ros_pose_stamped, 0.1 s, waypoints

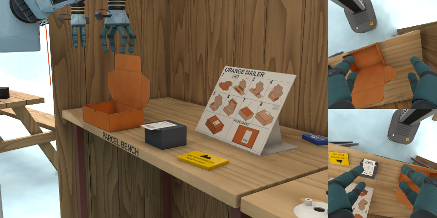R 339 -241 1211, 0 0 -100, -29 96 0, 70, tips 19 -43 129, 19 43 129, -19 43 129, -19 -43 129. L 380 238 1211, 0 -1 -100, 29 96 0, 108, tips 19 62 131, 19 -62 131, -19 -62 131, -19 62 131. Base. Camera -273 -1504 1289, 52 83 -20, 84 -54 0
right_pose: {position: {x: 0.3392, y: -0.2413, z: 1.2114}, orientation: {x: -0.144, y: 0.990, z: -0.002, w: 0.002}}
right_gripper: {position: 0.0696}
right_thumb: {thumb_x: 0.0186, thumb_y: -0.0431, thumb_z: 0.1292}
right_index: {index_x: 0.0186, index_y: 0.0427, index_z: 0.1286}
right_middle: {middle_x: -0.0186, middle_y: 0.0427, middle_z: 0.1291}
right_ring: {ring_x: -0.0186, ring_y: -0.0433, ring_z: 0.1293}
left_pose: {position: {x: 0.3799, y: 0.2377, z: 1.2107}, orientation: {x: 0.146, y: 0.989, z: -0.003, w: 0.000}}
left_gripper: {position: 0.1079}
left_thumb: {thumb_x: 0.0186, thumb_y: 0.0620, thumb_z: 0.1313}
left_index: {index_x: 0.0186, index_y: -0.0621, index_z: 0.1310}
left_middle: {middle_x: -0.0186, middle_y: -0.0622, middle_z: 0.1310}
left_ring: {ring_x: -0.0186, ring_y: 0.0622, ring_z: 0.1311}
base: {forward: 0.0000, left: 0.0000, turn_left: 0.000}

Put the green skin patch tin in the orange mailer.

right_pose: {position: {x: 0.3412, y: -0.2426, z: 1.2111}, orientation: {x: -0.140, y: 0.990, z: -0.002, w: 0.001}}
right_gripper: {position: 0.0693}
right_index: {index_x: 0.0186, index_y: 0.0429, index_z: 0.1291}
right_middle: {middle_x: -0.0186, middle_y: 0.0430, middle_z: 0.1294}
right_ring: {ring_x: -0.0186, ring_y: -0.0432, ring_z: 0.1294}
left_pose: {position: {x: 0.3809, y: 0.2365, z: 1.2110}, orientation: {x: 0.145, y: 0.989, z: 0.000, w: -0.001}}
left_gripper: {position: 0.1077}
left_thumb: {thumb_x: 0.0186, thumb_y: 0.0617, thumb_z: 0.1316}
left_index: {index_x: 0.0186, index_y: -0.0619, index_z: 0.1309}
left_middle: {middle_x: -0.0186, middle_y: -0.0620, middle_z: 0.1309}
left_ring: {ring_x: -0.0186, ring_y: 0.0620, ring_z: 0.1310}
base: {forward: 0.0899, left: -0.0998, turn_left: -0.085}
